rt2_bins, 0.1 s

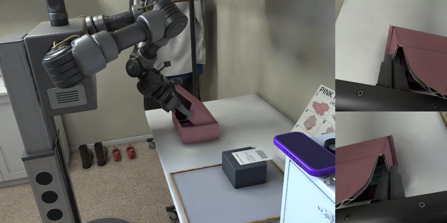R 479 -77 955, 70 -4 -71, -3 -100 2, 2. L 490 139 956, 71 -4 -70, -7 -100 -1, 2. Base. Camera 188 -1186 1491, 17 90 -41, 97 -22 -8

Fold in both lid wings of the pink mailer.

0 128 128 128 128 128 128 254 128 128 128 128 128 128 255 128 128 128
